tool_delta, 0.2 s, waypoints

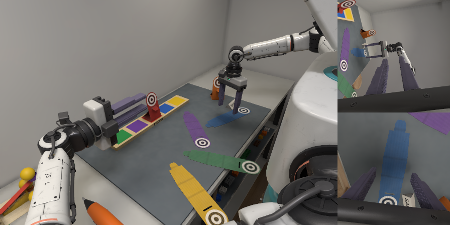R 282 538 895, 0 100 0, -54 0 84, 84. L -84 315 555, 63 -1 77, -1 -100 0, 26. Base. Camera 1412, 0 53 84, 100 1 0

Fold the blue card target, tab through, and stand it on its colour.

R500501503500500500500 L500500500 B500500500
